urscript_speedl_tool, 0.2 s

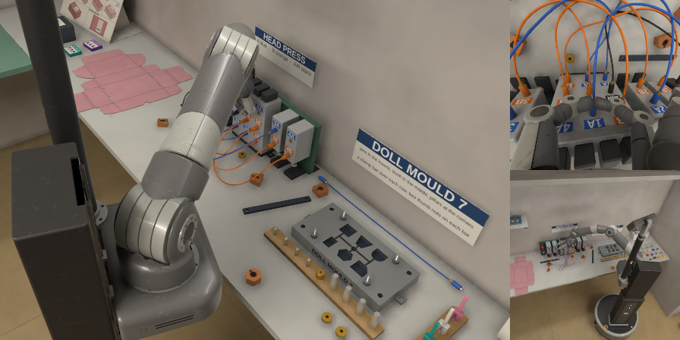R 7 936 1378, 8 95 29, -62 -18 77, 0, tips 0 -14 160, 30 126 156, 0 8 162, -30 126 156. Base. Camera 1107, 4 66 75, 100 -6 0

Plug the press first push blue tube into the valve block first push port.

speedl(in_tool([0.000, 0.000, 0.000, 0.00, 0.00, 0.00]), a=5)
rq_move(241)
set_thumb([0.000, -0.105, 0.028])
set_index([0.000, -0.011, 0.003])
set_middle([0.000, 0.162, 0.051])
set_ring([0.000, -0.006, 0.006])
set_base([-0.001, 0.000, 0.00])
